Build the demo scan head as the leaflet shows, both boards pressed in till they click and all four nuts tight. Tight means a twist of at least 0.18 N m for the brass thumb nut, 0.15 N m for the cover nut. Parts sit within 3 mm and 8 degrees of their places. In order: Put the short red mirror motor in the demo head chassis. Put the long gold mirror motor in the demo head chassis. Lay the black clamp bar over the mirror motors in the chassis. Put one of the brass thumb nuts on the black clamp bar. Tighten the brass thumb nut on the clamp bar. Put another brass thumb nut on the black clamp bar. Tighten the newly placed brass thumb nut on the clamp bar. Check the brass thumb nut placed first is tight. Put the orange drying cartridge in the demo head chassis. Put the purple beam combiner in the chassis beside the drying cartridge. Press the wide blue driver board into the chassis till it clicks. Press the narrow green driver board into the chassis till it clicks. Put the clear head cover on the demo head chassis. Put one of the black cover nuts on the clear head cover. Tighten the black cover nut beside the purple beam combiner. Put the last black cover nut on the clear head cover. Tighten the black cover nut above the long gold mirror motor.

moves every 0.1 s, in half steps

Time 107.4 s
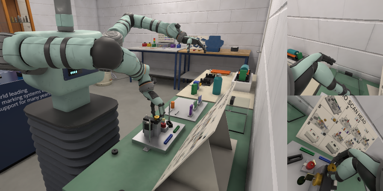C521 R514592421500600502560501420021t512522604i520556606m505556605e474519375 L573535501511564424401500485081t513509604i518414605m504412605e478492557

Rt500498500i500502500m500503500
Rt500497500i500502500m500503500
Rt500494500i500507500m500506500
hold
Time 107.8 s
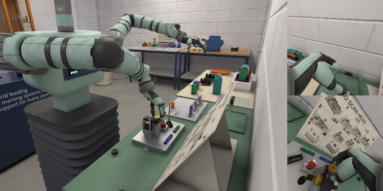C521 R514592421500600502560501420030t512518604i520561606m505561605e474519375 L573535501511564424401500485081t513509604i518414605m504412605e478492557

Rt501496500
Ri500501499m501501500
hold
hold
R497496499500492500500
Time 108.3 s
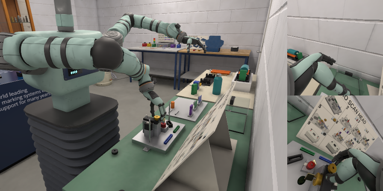C521 R514592421500600502560501420035t512516604i520563605m506563605e474519375 L573535501511564424401500485081t513509604i518414605m504412605e478492557

R496496500500454500500
R494498500500416500500e482522430
R495498498499400498500
R495496498502398499500
